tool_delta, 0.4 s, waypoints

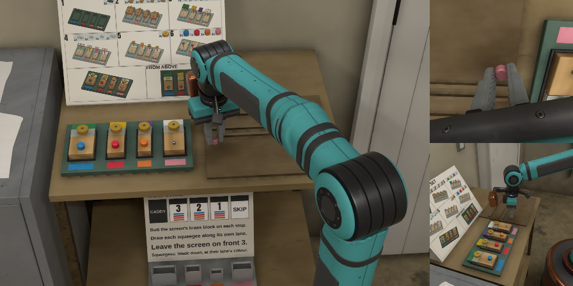R -8 1164 1247, 1 100 0, -95 1 -32, 17. Camera 1211, 0 69 73, 100 1 0

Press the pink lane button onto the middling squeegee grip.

R482584480500500500483
